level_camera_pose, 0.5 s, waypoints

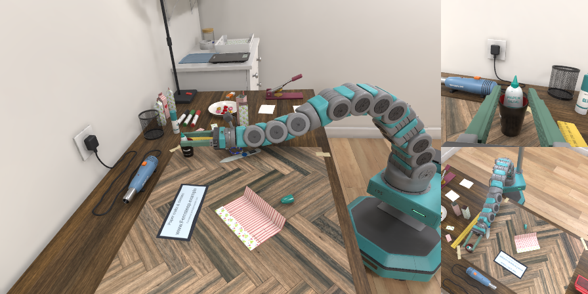R -164 460 779, -100 -2 2, 2 0 100, 46. Camera 1288, -5 54 84, 100 9 0
R459615445400498502502500600046

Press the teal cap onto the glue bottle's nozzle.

R468609442400502502502499600046
